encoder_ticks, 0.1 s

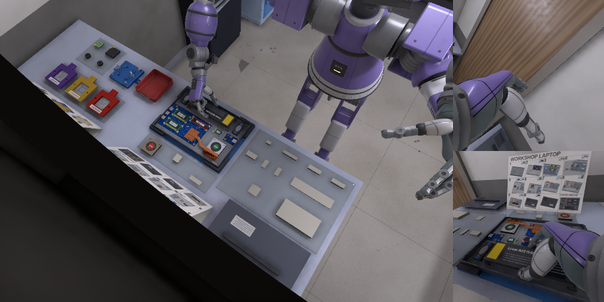R joints 30 93 -66 104 13 18 101, 329 -354 39, -1 59 -81, 100 0 -1, 33, tips 14 14 124, 15 79 125, 6 45 63, -10 44 55. L joints 85 49 -12 128 42 -101 120, 486 247 576, 79 -56 -24, -56 -82 5, 96, tips 15 12 123, 21 -106 124, 4 -106 125, -13 -107 122. Torso joints 501. Base. Camera 848 133 1089, -35 -28 -90, -58 81 -3
2392,3111,1300,3231,2192,2249,3196,33,14,14,124,15,79,125,6,45,63,-10,44,55,3010,2602,1906,3510,2527,896,3410,96,15,12,123,21,-106,124,4,-106,125,-13,-107,122,501,0,0,2048

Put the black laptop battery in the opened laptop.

2393,3107,1297,3230,2198,2243,3183,18,16,38,119,17,55,120,6,44,63,-10,44,55,3010,2602,1906,3510,2528,896,3410,96,15,12,123,21,-106,124,4,-106,125,-13,-107,122,501,0,0,2048
